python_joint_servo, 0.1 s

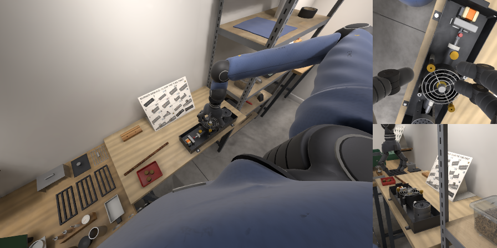R joints 94 67 -110 138 -78 -12 129, 475 -355 1061, 1 0 -100, 86 51 0, 60, tips 0 -42 167, 15 40 169, -15 41 169. Torso joints 909. Base. Head -24 55. Camera 121 -38 1714, 52 -23 -82, -41 -91 0
arm.servo_j([1.636, 1.161, -1.924, 2.405, -1.357, -0.209, 2.252])
arm.gripper.move(0.060)
arm.move_thumb(0.000, -0.042, 0.167)
arm.move_index(0.015, 0.040, 0.169)
arm.move_middle(-0.015, 0.041, 0.169)
torso.move(0.909)
base.move(0.000, 0.000, 0.000)
head.move(-0.417, 0.957)

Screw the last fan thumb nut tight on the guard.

finish()
